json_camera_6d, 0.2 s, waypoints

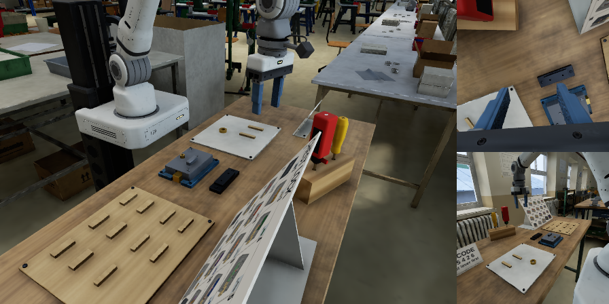R 91 -113 700, -4 86 51, -72 33 -61, 60. Base. Camera 490, 2 -85 -52
{"arm": {"position": [0.091, -0.113, 0.700], "rotation": [0.695, 0.389, -0.605, -0.718, 0.335, -0.610], "gripper": 0.060}, "base": [0.000, 0.000, 0.000]}

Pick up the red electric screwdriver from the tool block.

{"arm": {"position": [0.156, -0.121, 0.681], "rotation": [0.637, 0.412, -0.652, -0.771, 0.310, -0.557], "gripper": 0.066}, "base": [0.000, 0.000, 0.000]}
